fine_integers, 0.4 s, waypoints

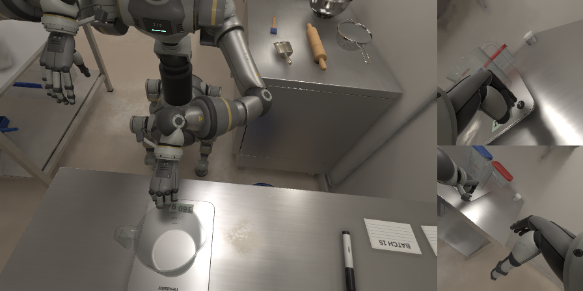R 587 -114 1103, 0 0 -100, 100 0 0, 81, tips 13 -10 103, 18 89 104, 3 90 105, -11 90 102, -24 88 86. L 795 105 941, 32 -1 -95, -95 0 -32, 0, tips 17 -37 67, 15 -39 104, 5 -36 62, -8 -34 56, -19 -32 50. Camera 1008 219 1488, -60 3 -80, -6 99 8
58688,-11424,110301,-22216,-22203,-2,8060,1252,-1034,10329,1776,8898,10428,330,8961,10528,-1056,8989,10218,-2367,8784,8577,79450,10531,94123,-20462,20441,-3462,0,1747,-3700,6736,1467,-3879,10413,494,-3613,6211,-835,-3399,5592,-1889,-3242,5026

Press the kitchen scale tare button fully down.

58690,-11412,110301,-22212,-22202,-7,8060,1252,-1034,10330,1776,8898,10428,330,8961,10529,-1056,8989,10218,-2367,8783,8577,79450,10532,93123,-20478,20461,-3399,0,1775,-3789,6791,1413,-4052,10515,496,-3613,6202,-815,-3410,5598,-1879,-3266,5066
